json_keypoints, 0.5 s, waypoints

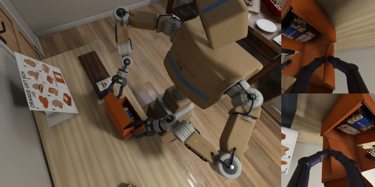R 508 -138 1003, 69 44 -58, -54 84 0, 0, tips 0 -6 144, 0 8 146. L 501 91 1003, 70 -40 -58, 50 87 0, 0, tips 0 6 145, 0 -7 147. Base. Camera 593 248 1781, -29 -37 -88, -85 52 6
{"right": {"points": [425.4, -190.0, 1072.9, 513.2, -146.2, 1003.0, 502.4, -129.3, 1003.0], "thumb": [0.0, -5.9, 144.3], "index": [0.0, 7.8, 146.2]}, "left": {"points": [416.8, 139.6, 1073.3, 506.2, 99.8, 1003.3, 496.3, 82.4, 1003.3], "thumb": [0.0, 6.4, 144.7], "index": [0.0, -7.5, 146.7]}, "base": [0.0, 0.0, 0.000]}

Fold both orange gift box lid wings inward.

{"right": {"points": [400.2, -181.6, 1038.4, 493.9, -135.8, 978.2, 483.5, -118.8, 978.2], "thumb": [0.0, 6.4, 138.3], "index": [0.0, -12.8, 134.8]}, "left": {"points": [392.4, 129.1, 1039.1, 487.7, 87.8, 978.3, 478.0, 70.3, 978.3], "thumb": [0.0, -5.0, 139.3], "index": [0.0, 13.8, 134.2]}, "base": [0.3, -0.2, 0.000]}
